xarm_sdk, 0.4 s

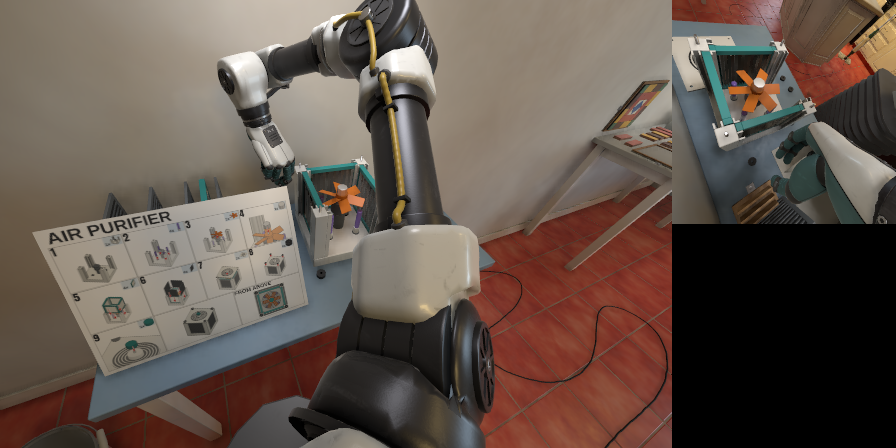R 427 -518 230, 31 -10 -94, -94 13 -33, 23, tips 15 28 125, 24 66 125, 7 66 125, -10 40 66, -21 39 60. Base. Head -64 42. Camera 76 -81 610, 26 -66 -70, -89 -44 9
arm.set_servo_cartesian([426.6, -518.2, 229.8, -161.0, -3.2, -98.8])
arm.set_gripper_position(204)
arm.move_thumb(14.7, 27.6, 124.6)
arm.move_index(23.9, 65.7, 125.2)
arm.move_middle(6.5, 65.6, 125.3)
arm.move_ring(-9.7, 40.2, 65.7)
arm.move_little(-21.4, 39.1, 59.6)
base.move(0.0, 0.0, 0.0)
head.move(-63.9, 42.0)

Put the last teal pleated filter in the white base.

arm.set_servo_cartesian([449.9, -503.4, 228.8, -158.4, 0.4, -115.8])
arm.set_gripper_position(203)
arm.move_thumb(14.8, 28.2, 124.4)
arm.move_middle(6.6, 65.6, 125.2)
arm.move_little(-21.3, 39.1, 59.2)
base.move(-0.1, -0.1, 0.0)
head.move(-63.8, 42.0)
